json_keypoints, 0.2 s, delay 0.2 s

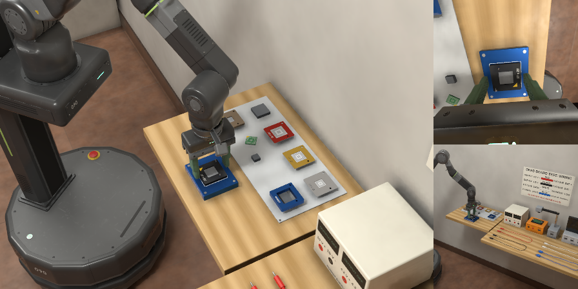R 607 -142 41, 0 0 -100, -64 -77 0, 66. Camera 1037 -925 1054, -32 61 -72, 91 41 -5
{"arm": {"points": [607.1, -141.5, 160.6, 634.3, -108.7, 40.6, 579.5, -174.4, 40.7]}}

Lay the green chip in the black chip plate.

{"arm": {"points": [625.2, -78.2, 183.6, 649.5, -61.5, 63.5, 600.1, -94.7, 63.6]}}
